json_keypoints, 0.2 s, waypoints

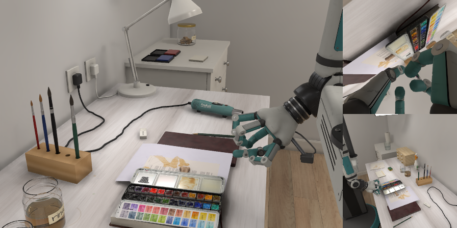R 289 353 110, -20 71 -67, -8 67 74, 21, tips 0 5 144, 24 -8 110, 15 21 109, -15 20 110, -25 -8 110. Camera -465 314 519, 89 24 -38, 26 -97 0
{"arm": {"points": [313.4, 267.5, 190.7, 290.5, 339.4, 95.1, 287.2, 366.9, 125.5], "thumb": [0.0, 5.1, 143.6], "index": [24.5, -8.2, 110.0], "middle": [15.2, 20.8, 109.3], "ring": [-14.6, 20.1, 110.3], "little": [-24.5, -7.8, 109.9]}}

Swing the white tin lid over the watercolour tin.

{"arm": {"points": [313.5, 267.4, 189.7, 290.5, 339.5, 94.4, 287.3, 366.5, 124.2], "thumb": [0.0, -0.4, 146.6], "index": [25.2, -8.2, 109.1], "middle": [15.7, 21.7, 108.8], "ring": [-15.7, 21.7, 109.0], "little": [-25.8, -8.4, 109.0]}}
